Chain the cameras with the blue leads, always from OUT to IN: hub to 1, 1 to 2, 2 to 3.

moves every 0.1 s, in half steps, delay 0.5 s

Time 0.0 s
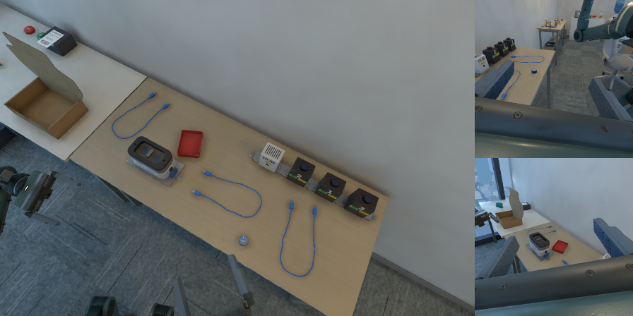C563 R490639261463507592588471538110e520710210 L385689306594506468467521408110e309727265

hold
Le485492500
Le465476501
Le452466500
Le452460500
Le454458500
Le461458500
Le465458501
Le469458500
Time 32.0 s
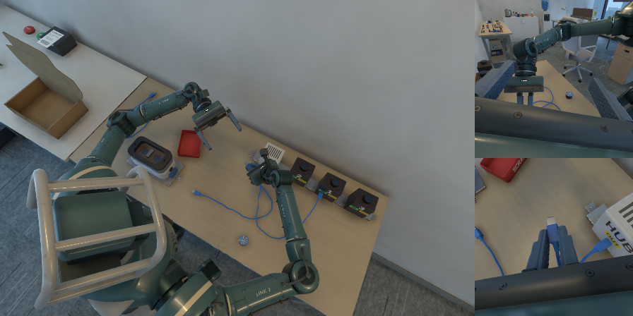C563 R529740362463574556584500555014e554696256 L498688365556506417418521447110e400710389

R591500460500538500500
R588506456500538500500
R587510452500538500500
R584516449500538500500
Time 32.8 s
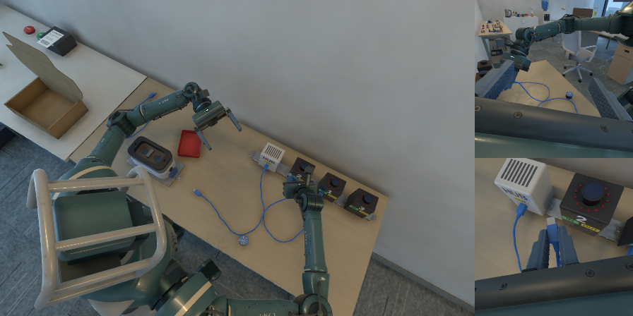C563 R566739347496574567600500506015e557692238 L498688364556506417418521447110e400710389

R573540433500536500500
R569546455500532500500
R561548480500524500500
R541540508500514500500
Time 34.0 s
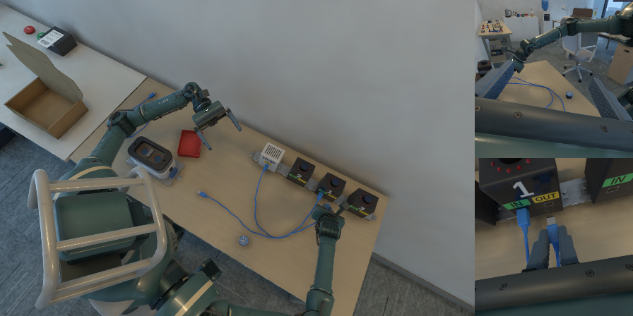C563 R604758326532574559588500452015e556697228 L498689365556506417418521447110e400711389

hold
R504500507
R505502513500502500500
R507500517500504500500
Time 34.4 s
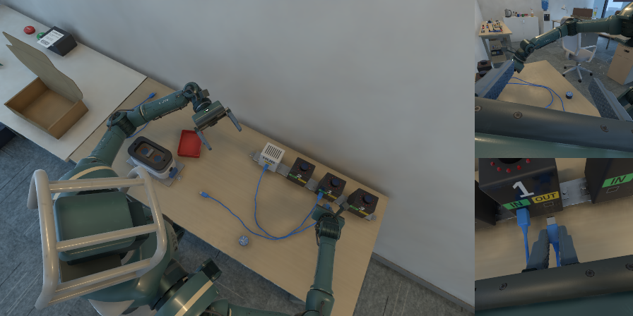C563 R603758326532574559588500452015e556697228 L498689365556506417418521447110e400711389

R508500514
R510500516
R508500516
R508500516
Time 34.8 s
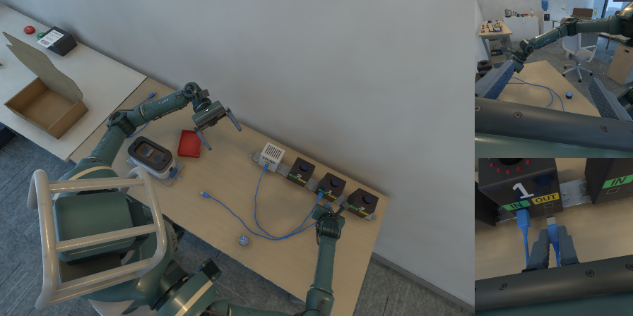C563 R604758327533574559587500451015e556697229 L498688364556506417418521447110e400711389

R508498514
R505500511
hold
R501500504500500500500
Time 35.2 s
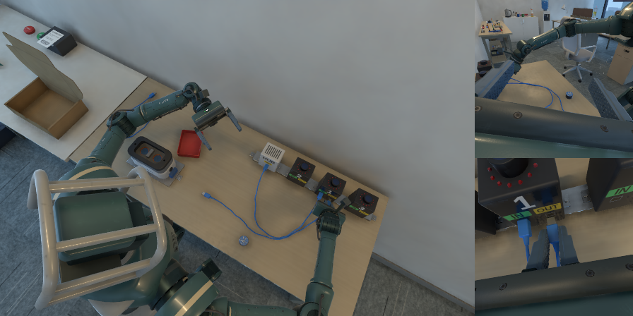C563 R606758330533574558587500450015e557698232 L498688364556506417418521447110e400711389

hold
R502500506
R508502514
R513502526
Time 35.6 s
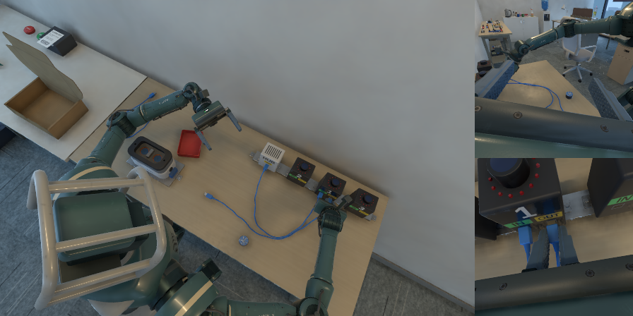C563 R607758332533574558587500450014e557698235 L498688364556506417418521447110e400711389

R516502531
R516502531502500499500
R516502531
R515500527
R508500516e502494508
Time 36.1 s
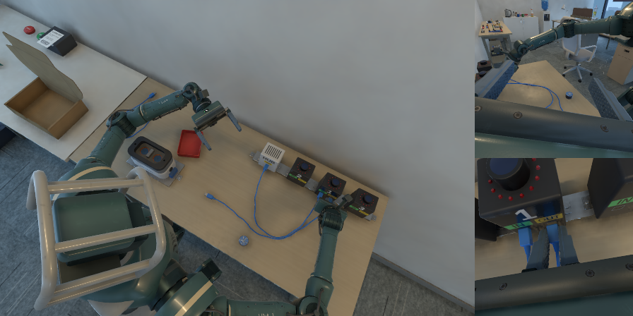C563 R608758333533575557587500450014e556698237 L498688364556506417418521447110e400711389

R503500505
R500500500
R498500499
hold
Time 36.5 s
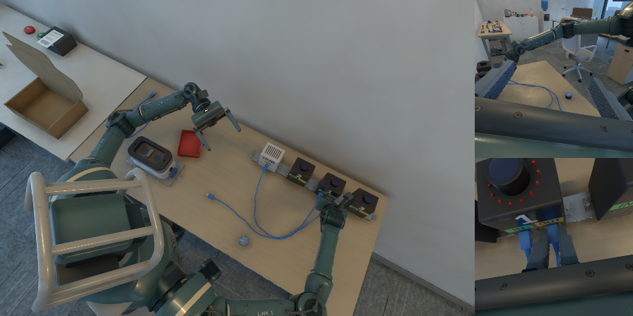C563 R608758333532576556587500450014e556698239 L497688364555506417418521447110e400711389

hold
R498500501500500500510
R498500499500500500508
hold
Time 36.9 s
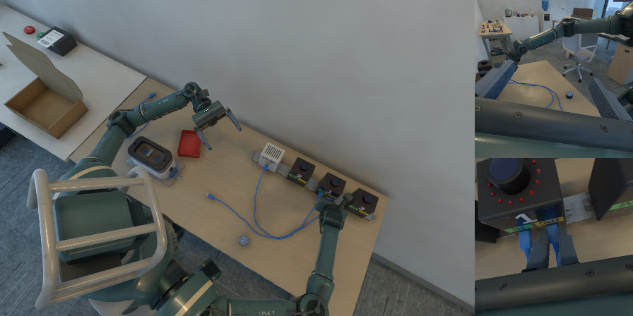C563 R608758333533575557587500450014e557697237 L498689365556506417418521447110e400711389

hold
R499498498500500500509
R493482487
R483466475
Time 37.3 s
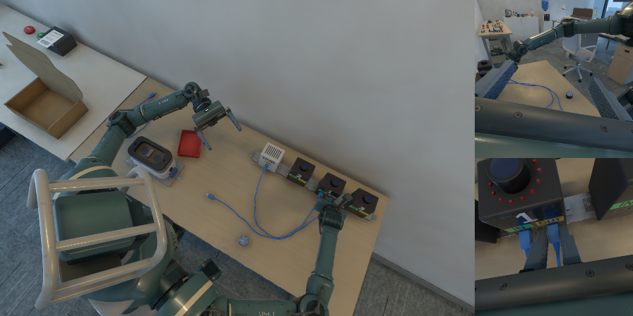C563 R607758333533575558587500450022e557697237 L498688365556506417418521447110e400711389

R461462471500492500500
R440468476500480500500
R423482491500470500500
R414498504500466500500
